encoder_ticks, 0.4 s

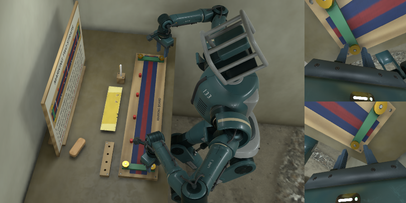R joints 108 105 -105 127 -92 95 163, 277 -435 884, 0 0 -100, 64 -77 0, 46. L joints 109 62 -120 133 88 -75 24, 328 232 845, 0 0 -100, -70 -71 0, 38. Torso joints 315. Base. Camera 398 1006 2262, -4 -62 -78, -100 0 5
3273,3239,859,3497,1001,3128,3904,46,3289,2755,685,3561,3047,1199,2325,38,315,0,0,2048

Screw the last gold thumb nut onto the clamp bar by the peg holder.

3273,3239,858,3497,1000,3127,3903,46,3292,2753,683,3561,3048,1199,2916,38,316,0,0,2048
